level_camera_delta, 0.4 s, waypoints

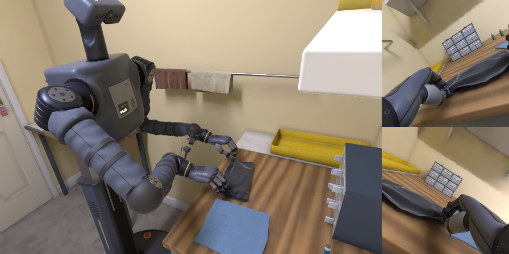R 70 603 684, 55 83 -10, 76 -54 -36, 0, tips 16 48 121, 22 57 125, 4 56 124, -12 52 122, -28 54 109. L 142 603 881, 47 83 -30, -80 54 26, 0, tips 17 -50 120, 17 -60 126, 4 -50 122, -12 -52 122, -27 -53 109. Base. Camera 768, -4 44 90, 100 8 0

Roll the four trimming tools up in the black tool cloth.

R497508501500500500500t504523487i498483493m501493497r500500500l500500500 L498509501t503479488i503521491m500503499r500500500l500500500
